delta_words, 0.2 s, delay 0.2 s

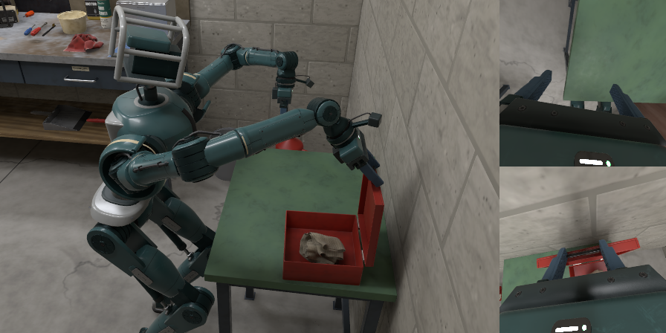R 304 633 879, 67 74 -7, -11 0 -99, 60. L 125 791 1419, -2 98 -22, -12 -22 -97, 110. Base. Camera 1743, 0 57 82, 100 0 0

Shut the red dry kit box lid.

R left 103 down 27 away 9 tipaway 1 tipleft 9 close 8 L right 1 B500500500
